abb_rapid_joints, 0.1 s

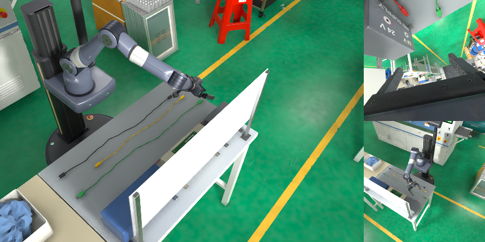R joints -14 50 56 51 58 -83, 661 304 208, 20 73 -66, -96 26 0, 110. Torso joints 462. Base. Camera 1277 -707 1345, -38 53 -76, 76 64 6
MoveAbsJ [-14.2,49.8,56.1,51.2,57.7,-82.9], vmax, fine, tool0;
g_MoveTo 110.0;
Set_torso [462.5];
Set_base [0.0,0.0,0.0];

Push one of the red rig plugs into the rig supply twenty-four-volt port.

MoveAbsJ [-14.2,49.5,55.8,50.9,58.1,-82.3], vmax, fine, tool0;
Set_torso [444.0];
